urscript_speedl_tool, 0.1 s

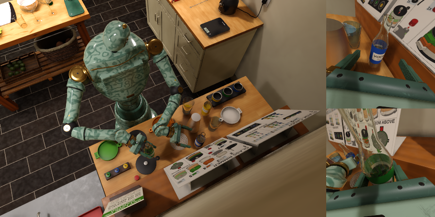R -71 1236 318, 86 35 -38, -41 0 -91, 57. L 165 1309 429, 92 36 -15, -14 -5 -99, 110. Base. Camera 1444, 0 90 44, 100 0 0

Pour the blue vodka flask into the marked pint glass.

speedl(in_tool([0.000, 0.000, 0.000, 0.00, 0.00, 0.00]), a=5) # right
rq_move(146) # right
speedl(in_tool([-0.011, -0.017, 0.030, 0.06, 0.11, 0.13]), a=5) # left
rq_move(0) # left
set_base([0.000, 0.000, 0.00])
